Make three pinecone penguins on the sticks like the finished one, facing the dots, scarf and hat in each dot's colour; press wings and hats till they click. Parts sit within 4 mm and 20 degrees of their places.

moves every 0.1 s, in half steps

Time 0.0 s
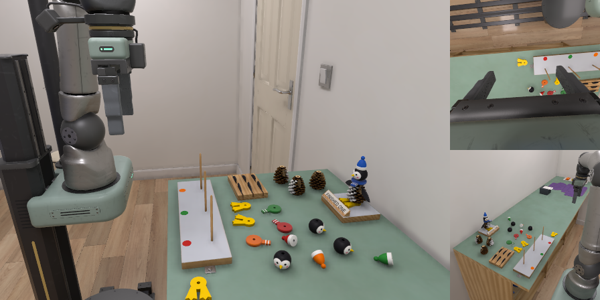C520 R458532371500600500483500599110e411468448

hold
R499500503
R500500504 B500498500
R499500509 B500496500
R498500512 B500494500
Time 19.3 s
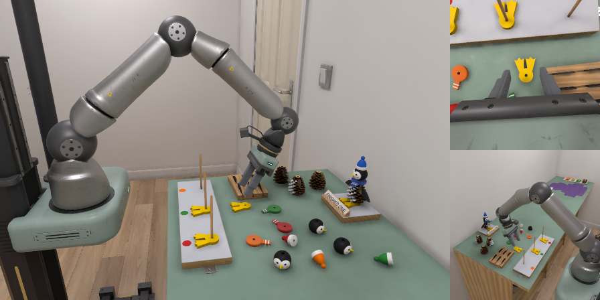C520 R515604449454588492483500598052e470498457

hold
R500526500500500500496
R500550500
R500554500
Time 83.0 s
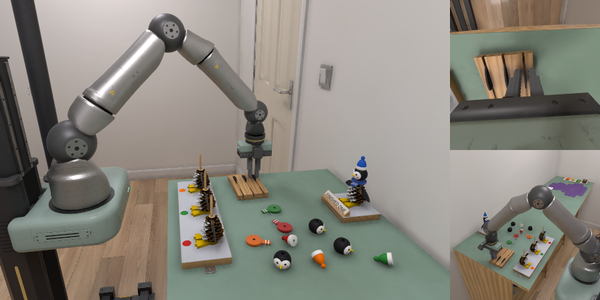C520 R526614491500600500598500521014e461496471

hold
R501500502500500500497
hold
R500500500500500500497
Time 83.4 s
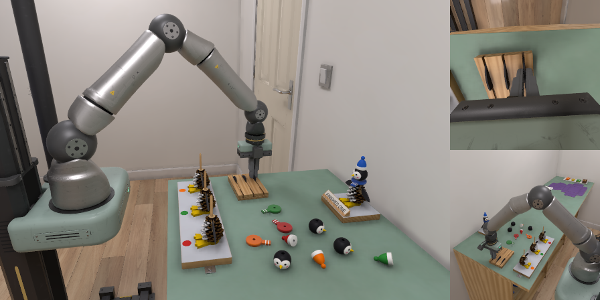C520 R526614492500600500598500521004e461496471

R500498500
R500486500
R499468498
R492452491
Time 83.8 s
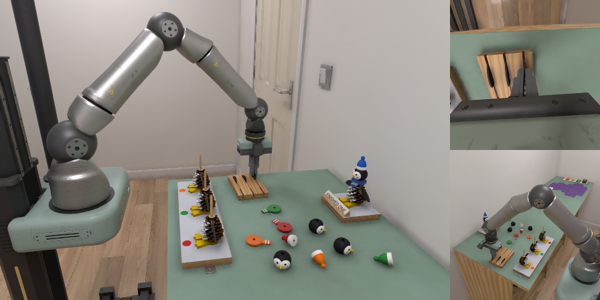C520 R526610491500600500598500521002e459494471

R479442476500500500509
R454448448500502500500
R431462419
R421474405500504500500
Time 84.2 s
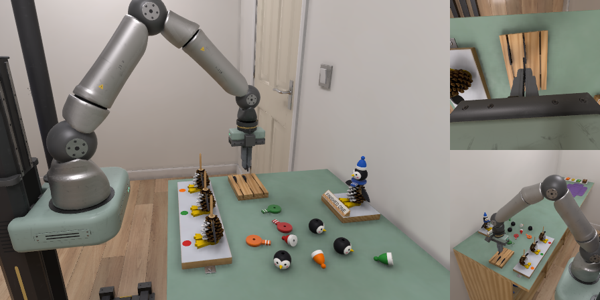C520 R516600480500600500598500521002e449483462

R418480404
R416482405501502502500
R416482403501504502500
R422482409
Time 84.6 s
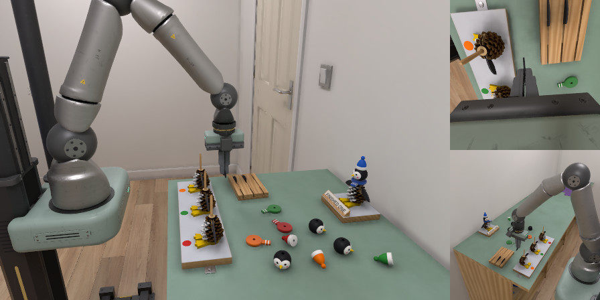C520 R498595459501600501598499518002e434473449

R430484417498502501500
R448490439
R470496465
R487502486
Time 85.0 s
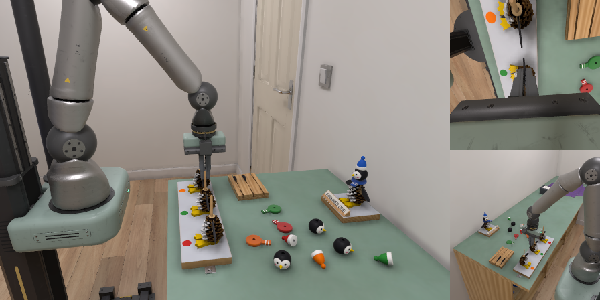C520 R486593445501600501599499517002e423469441

R496506495
hold
hold
hold
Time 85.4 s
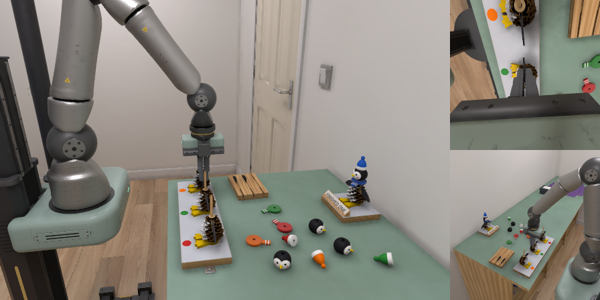C520 R485594445500600500599500517002e424469441

R501504502500500500492
R502506504
R502510504
R501514502
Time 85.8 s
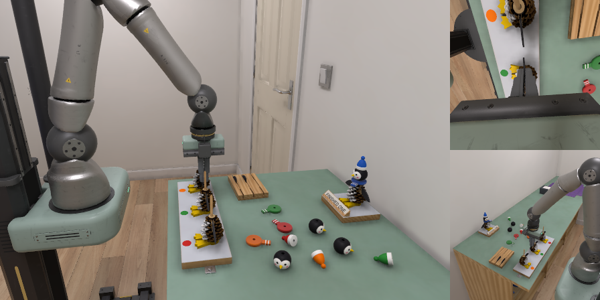C520 R486595445500600500599500517002e425469441

R500518500
R499522498
R502524499
R500520500
